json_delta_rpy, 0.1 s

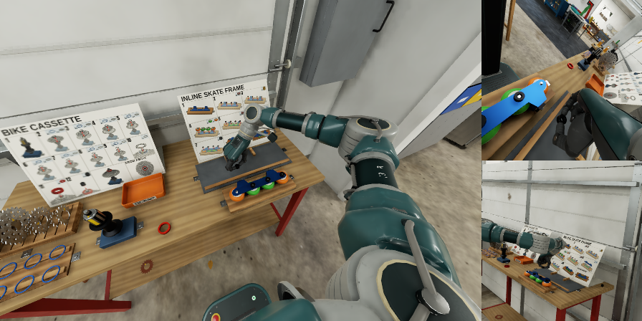R 518 -180 69, 0 0 -100, -28 96 0, 7, tips 18 31 106, 18 61 108, 7 45 62, -10 43 56, -22 42 51. Base. Head -23 48. Camera 127 -35 576, 62 -26 -74, -39 -92 0

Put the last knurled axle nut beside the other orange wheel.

{"arm": {"position": {"x": -10.0, "y": 4.3, "z": -0.4}, "rotation": {"roll": 0.4, "pitch": 0.0, "yaw": 7.1}, "grip": 0.00}}
